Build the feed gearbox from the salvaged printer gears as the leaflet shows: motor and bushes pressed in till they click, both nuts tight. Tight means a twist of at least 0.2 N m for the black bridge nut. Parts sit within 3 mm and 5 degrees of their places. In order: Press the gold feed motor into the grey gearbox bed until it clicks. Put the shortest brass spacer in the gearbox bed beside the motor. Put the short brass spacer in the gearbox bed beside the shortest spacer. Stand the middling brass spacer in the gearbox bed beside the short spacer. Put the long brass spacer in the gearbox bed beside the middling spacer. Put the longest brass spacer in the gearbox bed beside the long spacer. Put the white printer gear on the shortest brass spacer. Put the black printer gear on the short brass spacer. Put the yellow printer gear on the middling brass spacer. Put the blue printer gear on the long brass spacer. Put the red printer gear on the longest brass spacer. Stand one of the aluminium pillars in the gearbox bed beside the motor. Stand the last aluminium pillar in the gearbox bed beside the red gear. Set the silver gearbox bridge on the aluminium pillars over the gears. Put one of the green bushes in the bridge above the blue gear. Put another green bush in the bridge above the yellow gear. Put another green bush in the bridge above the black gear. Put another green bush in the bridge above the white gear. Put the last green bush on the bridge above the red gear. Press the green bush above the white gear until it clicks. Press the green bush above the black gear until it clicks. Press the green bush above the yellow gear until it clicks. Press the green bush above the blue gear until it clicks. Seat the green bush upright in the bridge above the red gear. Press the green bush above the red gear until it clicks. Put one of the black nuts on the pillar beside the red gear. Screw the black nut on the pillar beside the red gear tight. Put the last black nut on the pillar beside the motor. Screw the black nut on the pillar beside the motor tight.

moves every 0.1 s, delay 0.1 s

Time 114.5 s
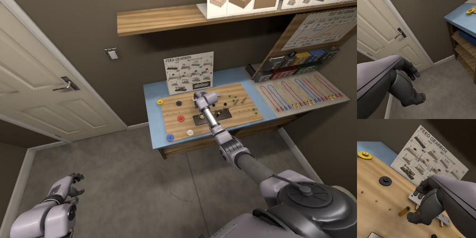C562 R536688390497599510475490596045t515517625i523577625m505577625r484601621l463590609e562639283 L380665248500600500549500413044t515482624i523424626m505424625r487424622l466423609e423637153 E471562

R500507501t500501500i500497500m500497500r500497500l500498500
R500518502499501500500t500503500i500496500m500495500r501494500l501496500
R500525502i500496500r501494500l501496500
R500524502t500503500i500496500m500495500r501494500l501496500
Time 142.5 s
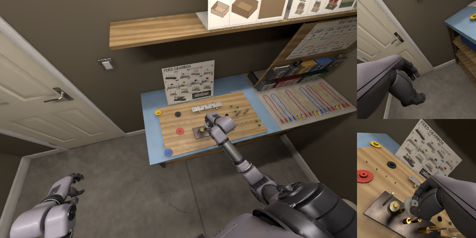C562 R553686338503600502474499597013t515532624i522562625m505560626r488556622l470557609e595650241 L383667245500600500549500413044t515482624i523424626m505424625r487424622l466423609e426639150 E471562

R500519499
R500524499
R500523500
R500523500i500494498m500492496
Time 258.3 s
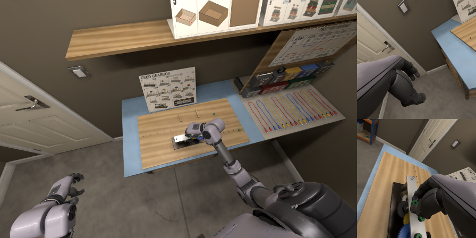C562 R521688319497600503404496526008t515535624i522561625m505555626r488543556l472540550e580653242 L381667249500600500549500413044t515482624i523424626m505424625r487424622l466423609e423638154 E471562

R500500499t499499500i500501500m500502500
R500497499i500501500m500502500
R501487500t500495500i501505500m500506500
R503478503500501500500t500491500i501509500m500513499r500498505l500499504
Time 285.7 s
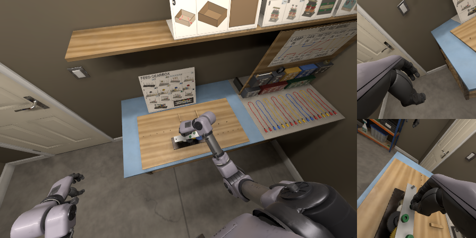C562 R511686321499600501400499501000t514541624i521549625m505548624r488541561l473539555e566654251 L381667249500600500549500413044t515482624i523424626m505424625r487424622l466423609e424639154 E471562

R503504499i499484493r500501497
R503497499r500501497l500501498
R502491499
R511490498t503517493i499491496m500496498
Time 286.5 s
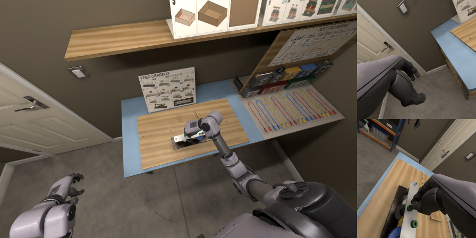C562 R520683318500600501400500501000t515543624i521551626m505547624r488542557l472540552e578653251 L381667249500600500549500413044t515482624i523424626m505424625r487424622l466423609e423638154 E471562

R499513500t503522490
R500513500i499487494m500492495
R501516500t503520491i499486494m500494496r500501498l500501498
R501517500t502515494i499488496m500496498r500500499l500500499
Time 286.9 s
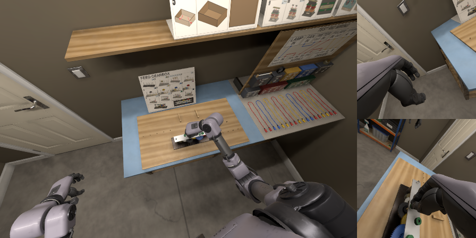C562 R520686318499600500400499501000t514543624i521550625m505547623r488542558l472540552e579653250 L381667249500600500549500413044t515482624i523424626m505424625r487424622l466423609e423638154 E471562

Rt503517493r500499500
R503511500t503519493i499489496m500496498r500499502l500499501
R502504500t504520492m500495497
R502497500t504521491l500500501
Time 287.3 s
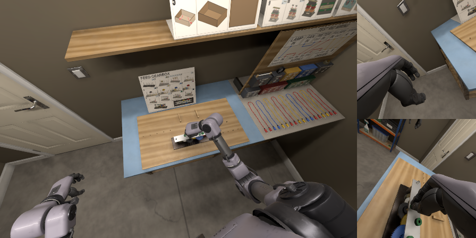C562 R520686318499600500400499501000t514541624i520547624m505547623r488542557l472540551e579653250 L381667249500600500549500413044t515482624i523424626m505424625r487424622l466423609e424639154 E471562

R502491500t503514495i500495498m500497499l500500501
R509489508t503517493i499493496m500496497
R521494520t503521491i499490495m500494496
R523501522t504523490i499488495m500492496
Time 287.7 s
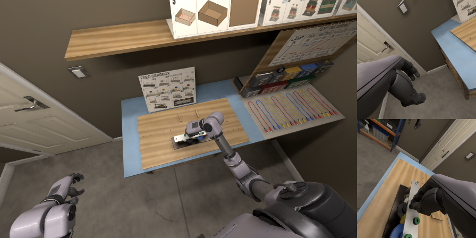C562 R522683319500600500400500501000t514542624i521550625m505547624r488542558l472539553e581652252 L381666249500600500549500413044t515482624i523424626m505424625r487424622l466423609e423638154 E471562

R512506511t504525488i499487494m500491495r500500499l500500499
R501510501t504525488i499486494
R499513499t503522490i499487494m500492495
R500514500t503516494i499490496m500495498r500501498l500501498
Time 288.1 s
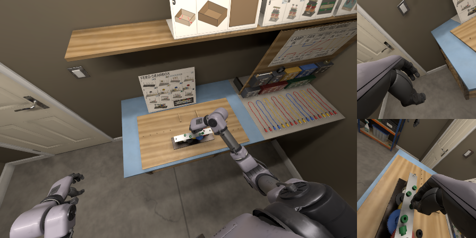C562 R527685325500600500400500501000t514544623i521551625m505547623r488542558l472539552e588649257 L381667249500600500549500413044t515482624i523424626m505424625r487424622l466423609e423638154 E471562

R500516500t503516493m500495497r500501498
R500516500t504525488i498481492m500491495
Rm500490494
R500511498t503524488
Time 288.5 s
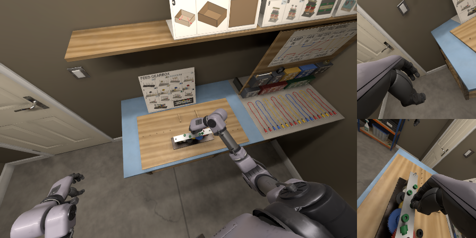C562 R527686325500600501400500501000t516545623i521552626m505547623r488543556l472540550e587649256 L381667249500600500549500413044t515482624i523424626m505424625r487424622l466423609e424639154 E471562

R500504498
R500497498t502514494i499488495m500496498l500500501
R501491498i499490495r500500501
R512489497t502512495i499491496m500497498r500499502l500499502
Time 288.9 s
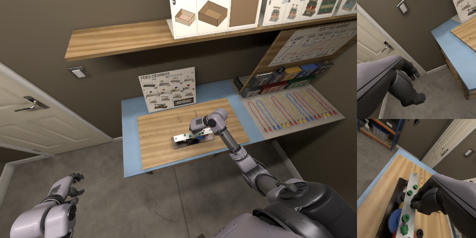C562 R527685325500600500400500501000t515545623i521551626m505546623r488543555l472540550e588649257 L381667249500600500549500413044t515482624i523424626m505424625r487424622l466423609e423638154 E471562

R530494494t502517493i499488495m500495497
R532501493t503522489i499485493m500492495
R517506496t503523489
R502511499t503522489r500501499l500500499
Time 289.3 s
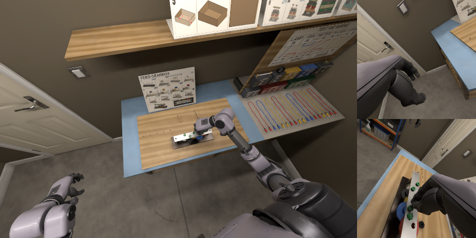C562 R537683323500600500400500501000t515545623i521552626m505547623r488542557l472539552e602643257 L381667249500600500549500413044t515482624i523424626m505424625r487424622l466423609e423638154 E471562

R500514500t504524488i499484493m500491495l500501499
R500513500
R501516500r500501498l500501499
R502517500t504523489m500492495r500500499
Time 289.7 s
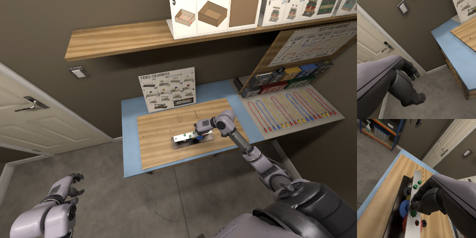C562 R537686323499600500400499501000t515545623i521551625m505546623r488543556l472540551e603643256 L381667249500600500549500413044t515482624i523424626m505424625r487424622l466423609e423638154 E471562

Rt503522489i499486494
R502512500
R502505500r500500501
R502498500t504524488i499485493m500492495
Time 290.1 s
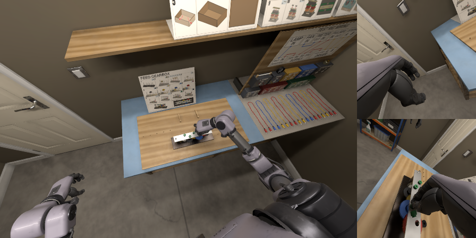C562 R537686323499600500400499501000t515545623i521551625m505546623r488543555l472541551e602643256 L381667249500600500549500413044t515482624i523424626m505424625r487424622l466423609e424639154 E471562

R501492500
R509490508t503522490i499486494m500493496
R524494521
R526500523
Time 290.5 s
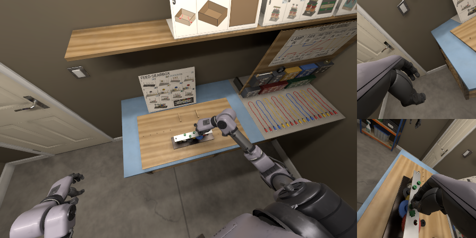C562 R538683324500600500400500501000t515545623i521552626m505546623r488543556l472541551e605641258 L381666249500600500549500413044t515482624i523424626m505424625r487424622l466423609e423638154 E471562

R515506512t503520491i499486494m500494496l500499501
R502511501t503519491i499487494r500499500
R499513499t502516493i499488495m500495497r500500499l500500499
R500513500t501509496i499492497m500498499r500501498l500501498
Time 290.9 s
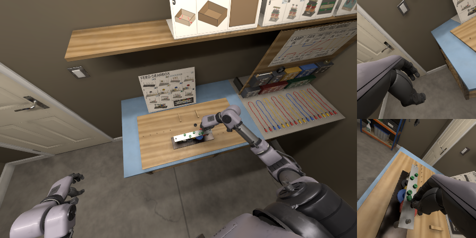C562 R545685329500600500400500501000t515545623i521552626m505547623r488543556l472540551e610637262 L381667249500600500549500413044t515482624i523424626m505424625r487424622l466423609e423638154 E471562

R500512500t500501498i500496498m500502501r500501498
R500511499t500505497i500494498m500501501r500500501l500500501
Rt500504498i499492497m500502501r500498503l500499503
R500503498t500505499r500498505l500498504
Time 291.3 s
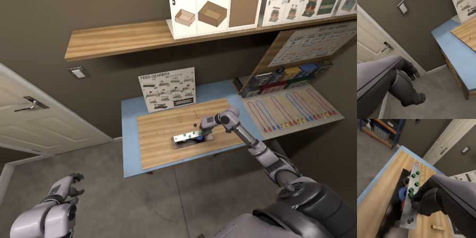C562 R545688330499600501400499501000t515543623i521550625m505545622r488544555l472541550e608638261 L381667249500600500549500413044t515482624i523424626m505424625r487424622l466423609e423638154 E471562

R500495499r500498505l500498504
R500488499t501506499i499494498m500502502l500499503
R499482499r500499502
R500481499t502507498i500496499m500499500r500500501l500500501
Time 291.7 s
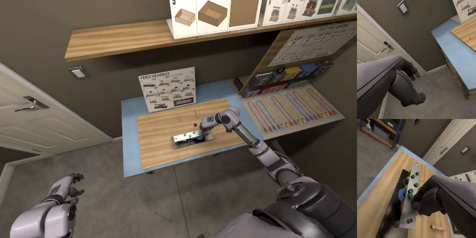C562 R545686330500600500400500501000t514543623i521550625m505547623r488541560l473538554e610637262 L381667249500600500549500413044t515482624i523424626m505424625r487424622l466423609e423638154 E471562

R500482500t502508497i500495498
R500487500
Rt501509497m500498499
Rt501512496i499492497m500497498r500500499
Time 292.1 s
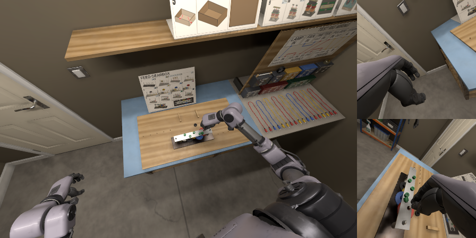C562 R545679329500600500400500501000t515543624i521551626m505548624r489541561l473538555e614633264 L381667249500600500549500413044t515482624i523424626m505424625r487424622l466423609e423638154 E471562

Rl500500499
R500500500t501508497i499494497m500498499r500500497l500500498
Rt500501499i500498499m500502501r500501497
Rt500500499r500501499
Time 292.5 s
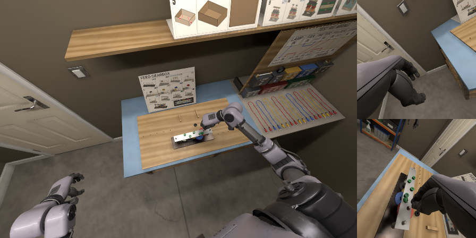C562 R545678329500600500400500501000t515544624i521552626m505548624r488541559l473539554e614633264 L381667249500600500549500413044t515482624i523424626m505424625r487424622l466423609e423638154 E471562

Rt500501499r500500501l500500501
Rt500499500i500501501l500500501
Rt500487503i502516504m500494492
Rt499469504i503532503m500489474r500499503l500500501
Rt497452500i504544499m500493459r500499505l500499503
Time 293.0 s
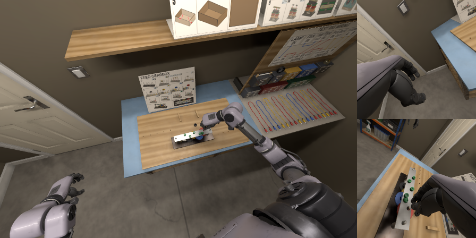C562 R545678329500600500400500501000t516541624i521556627m505548623r488541560l473538554e614633265 L381667249500600500549500413044t515482624i523424626m505424625r487424622l466423609e423638154 E471562

Rt500460498m500502461r500499505l500499504
Rt501473496m500506477r500500504l500499504
Rt501487497i501511497r500500502
Rm500501497
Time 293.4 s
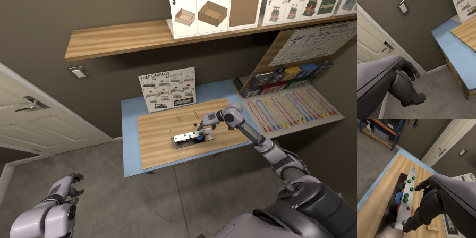C562 R545678329500600500400500501063t514493625i525599627m505543577r489540565l473537558e614633265 L381667249500600500549500413044t515482624i523424626m505424625r487424622l466423609e423638154 E471562

Rt501500500i500502499
R502497499501504498500t501505501i500496500
R505493498502509495500t500509502i499492501
R510491497505517491500t500510501i499491501
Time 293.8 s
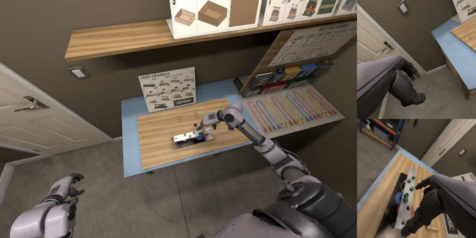C562 R545678329501600501400501503068t515490624i526602625m505544574r489540566l473537559e614633264 L381667249500600500549500413044t515482624i523424626m505424625r487424622l466423609e423638154 E471562

R514493496508525488500t500511500i499490500
R516496494511530487500t500510500i499489500
R517498494514531487500t500510500i499490500
R518499494516531487500t500510500i499490500
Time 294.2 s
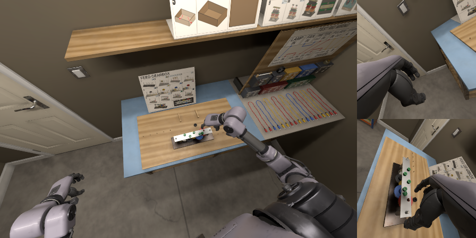C562 R551675328517598508407513534048t515503625i524589626m505544574r489540566l473537559e616635255 L381667249500600500549500413044t515482624i523424626m505424625r487424622l466423609e423638154 E471562

R519500494518531487500t500511500i499490500
R519501494520531487500t500510500i499489500
R518503494521529488500t500509500i499490500
R519505493522528488500t500507500i500495500
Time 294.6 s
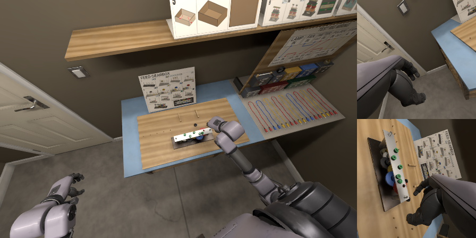C562 R559674327538590519434513574030t515515625i523577626m505544574r489540566l473537559e597648234 L381667249500600500549500413044t515482624i523424626m505424625r487424622l466423609e423638154 E471562

R519506493524527489500t500498499i500497499
R516506494522522491500t501512497i499483496m500500498r500500499l500500499
R512506495519517493500t500501500i500498500m500499500r500500501l500501500
R507504498512510495500t500502500i500499500r500500501
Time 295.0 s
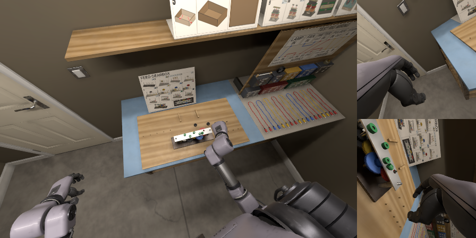C562 R568676324558577527466493594020t515520624i522568625m505544574r489540566l473537559e580651216 L381667249500600500549500413044t515482624i523424626m505424625r487424622l466423609e424638154 E471562

R502503499t499498501i501508502m500500501r500500501l500500501
R500501500
R500501500500500500500
hold
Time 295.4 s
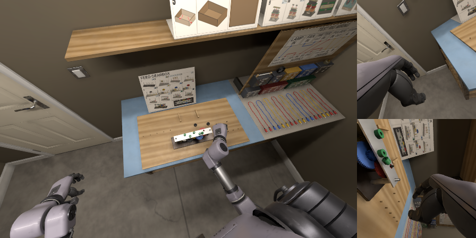C562 R570677324564571529474484595018t515523624i522569626m505544574r489540567l473538560e579651214 L381667249500600500549500413044t515482624i523424626m505424625r487424622l466423609e423638154 E471562

hold
B498500506
B495500520
B491501538
R500500499 B487501553
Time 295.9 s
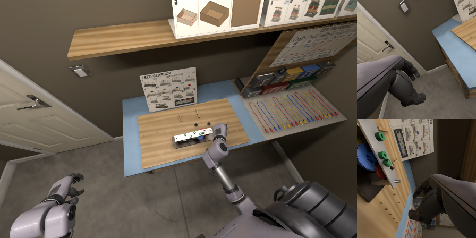C562 R566676322564571530473484595018t515523624i522569626m505544574r489540567l473538560e576650212 L378666246500600500550500413044t515482624i523424626m505424625r487424622l466423609e421638151 E471562

B484501561
B484501563
B486501555
B490501541
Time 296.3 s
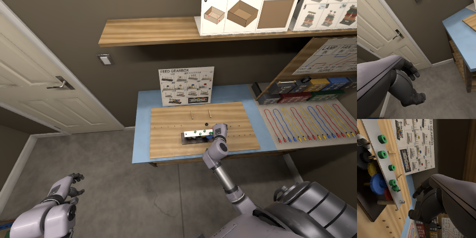C562 R568678323563571531472484595018t515523624i522569626m505544574r489540567l473538560e580652214 L381668243500600500551500414044t515482624i523424626m505424625r487424622l466423609e426639150 E471562

B495501521
hold
hold
hold
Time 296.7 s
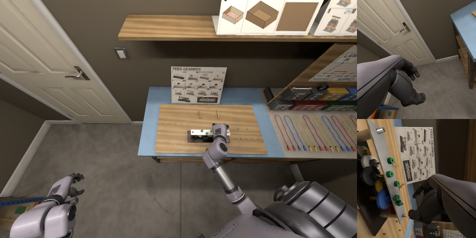C563 R568675321563571530472484595018t515523624i522569626m505544574r489540567l473538560e579649211 L381665243500600500551500414044t515482624i523424626m505424625r487424622l466423609e425636149 E471562

hold
hold
R499506500
R499513500
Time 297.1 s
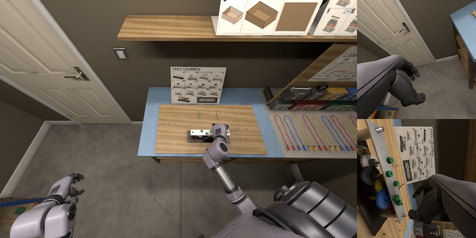C563 R568675321563571531472484595018t515523624i522569626m505544574r489540567l473538560e579649211 L381665243500600500551500414044t515482624i523424626m505424625r487424622l466423609e425637149 E471562

R499517501
R499517501501501500500
R499516501
R499515500
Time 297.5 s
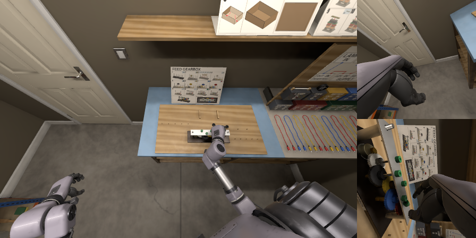C563 R567682322564571530473483595018t515523624i522569626m505544574r489540567l473538560e579649212 L381665243500600500551500414044t515482624i523424626m505424625r487424622l466423609e425637149 E471562

R500511500
R500508500
hold
hold
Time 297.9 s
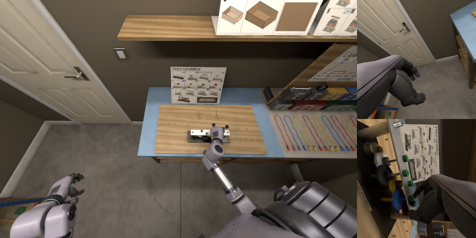C563 R567686322564571530473483595018t515523624i522569626m505544574r489540567l473538560e579649212 L381665243500600500551500414044t515482624i523424626m505424625r487424622l466423609e425637149 E471562

hold
Rt500502500i500498500
Rt500505500i499494500
hold
Rt500504500i499494499
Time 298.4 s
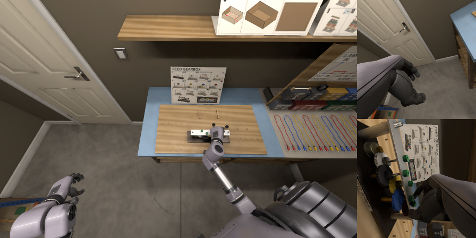C563 R567686322563571531473483595014t515526624i522567626m505544574r489540567l473538560e579649212 L381665243500600500551500414044t515482624i523424626m505424625r487424622l466423609e425637149 E471562

Rt500504500i499493499
hold
Rt500504500
Rt500504500i500495500
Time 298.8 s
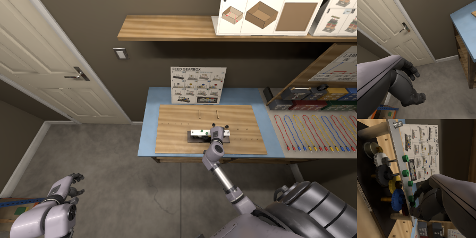C563 R567686322563571531473483595006t515530624i522561625m505544574r489540567l473538560e579649212 L381665243500600500551500414044t515482624i523424626m505424625r487424622l466423609e425637149 E471562

Rt500504500
Rt500504500i499495500
Rt501503499i500496498r500500499
Rt501507498i499492497m500500498r500500497l500500498
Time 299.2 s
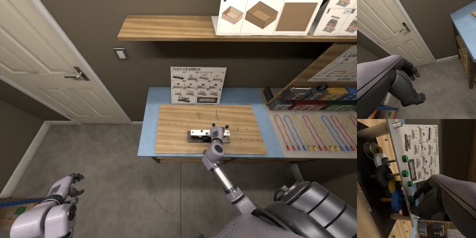C563 R567686322563571531473483595003t515533625i521559627m505544574r489540567l473538560e579649212 L381665243500600500551500414044t515482624i523424626m505424625r487424622l466423609e425637149 E471562

Rt501511496i499488495m500500497
Rm500500497r500500497l500500497
Ri499488496m500500497r500500497
Rt503510497m500500497r500500497l500500498
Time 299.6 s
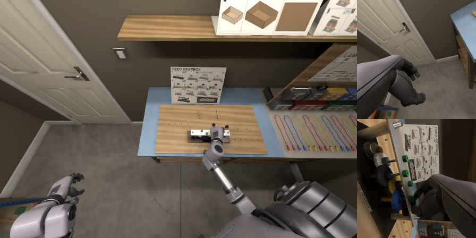C563 R567686322563571531473483595001t514535624i521559626m505544571r489540563l473538557e579649212 L381665243500600500551500414044t515482624i523424626m505424625r487424622l466423609e425637149 E471562

Rm500500497r500500497l500500498
Rm500500497r500500497l500500498
R500502499
Rm500500497r500501497l500501498
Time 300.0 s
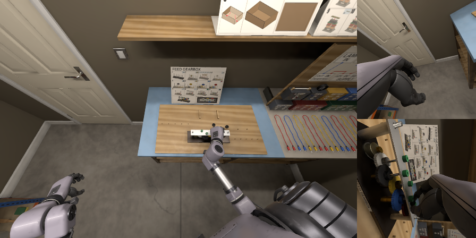C563 R567686322563571531473483595001t514535624i521559626m505544567r489540559l473538555e579649212 L381665243500600500551500414044t515482624i523424626m505424625r487424622l466423609e425637149 E471562

hold
Rm500500497l500501498
Rm500501498r500501499l500501498
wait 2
R501489499t503514496i499483493m500500499r500501499l500501499
R501477500499500501500t503515495i499482492
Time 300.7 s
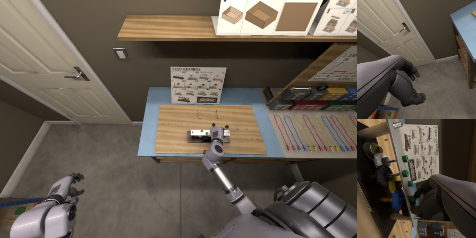C563 R567686322563571531473483595002t514535624i521559626m505545563r488542556l472539552e579649212 L381665243500600500551500414044t515482624i523424626m505424625r487424622l466423609e425637149 E471562

R500472505498500504500t503513496i499485494
R499478510496500509500t503512496i499488495
R498488514494500513500t504514496i499486495
R498496516493500515500t504513496i499488495
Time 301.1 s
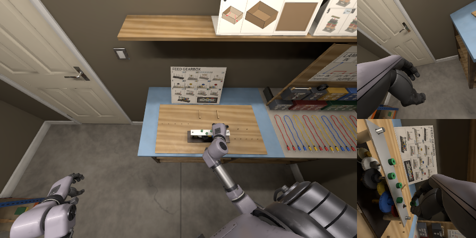C563 R567677323559576528474484595002t514534624i521557625m505545563r488543556l472540551e580649214 L381665243500600500551500414044t515482624i523424626m505424625r487424622l466423609e425637149 E471562

R498501517492500516500t503511497i499490496
R499503516492500517500t503509498i499491497
R499503517492500517500t503511497i499489496
R499504517492500517500t503513496i499487495
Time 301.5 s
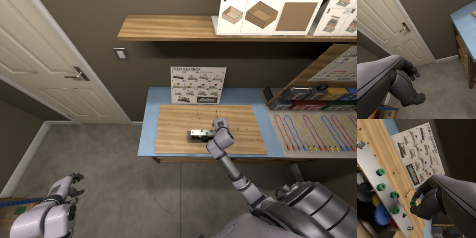C563 R565677330540590519477490597002t514534624i521558625m505545563r488543556l472540551e589649226 L381665243500600500551500414044t515482624i523424626m505424625r487424622l466423609e425637149 E471562

R498505517492500517500t503514495i499485494
R499507516492500517500t503516494i499484493
R499510516493500517500i498483493
R499513516493499516500t503516495
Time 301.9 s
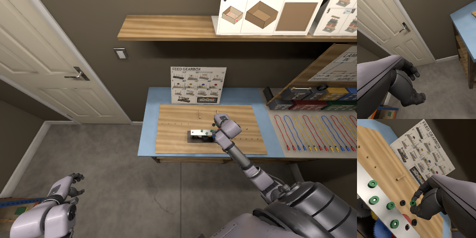C563 R564680336518598508479496598002t515534624i521558625m505545563r488543556l472540551e603644239 L381665243500600500551500414044t515482624i523424626m505424625r487424622l466423609e425637149 E471562

R499516516492500517500
R499516516493500516500
R499517515493500516500
R499517516493500517500
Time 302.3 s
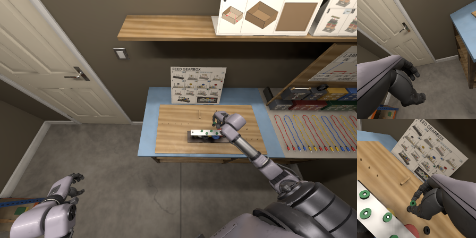C563 R562686342495600497479502598002t514534624i521557625m505545563r488543556l472540551e611638249 L381665243500600500551500414044t515482624i523424626m505424625r487424622l466423609e425637149 E471562

R499516516493500516500
R499517516493500516500t505517494
R499518516493500516500
R499517516493500516500
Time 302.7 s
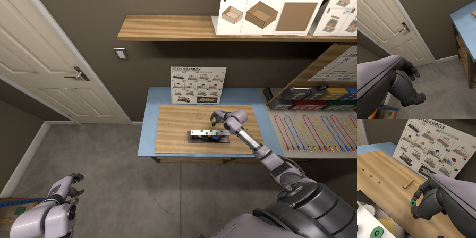C563 R561693348472595485477508597001t514534624i521557625m505545563r488543556l472540551e612635257 L381665243500600500551500414044t515482624i523424626m505424625r487424622l466423609e425637149 E471562

R499517515493500516500
R499518515493500516500
R499518516493501516500
R498517516493501516500
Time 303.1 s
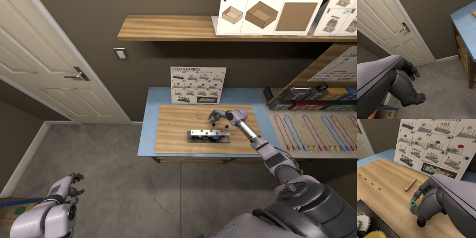C563 R560700354452584476475513596001t514534624i521557625m505545563r488543556l472540551e607634266 L381665243500600500551500414044t515482624i523424626m505424625r487424622l466423609e425637149 E471562

R498514513494500513500
R498510509496500509500
R499505504498500505500
hold
